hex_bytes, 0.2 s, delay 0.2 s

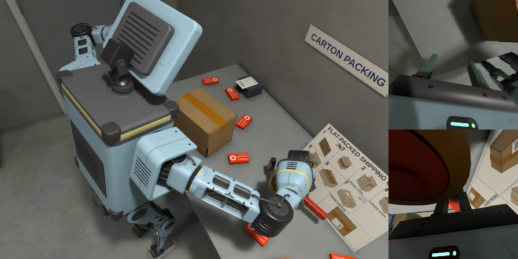R 471 977 469, 30 89 -35, 76 0 65, 22. L -160 837 1095, 20 98 -1, -7 0 -100, 70. Base. Camera 1066, 2 76 65, 100 -2 0

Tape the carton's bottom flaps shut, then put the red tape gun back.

8737F98ED805800811FFF8008008008008008005D7800800800
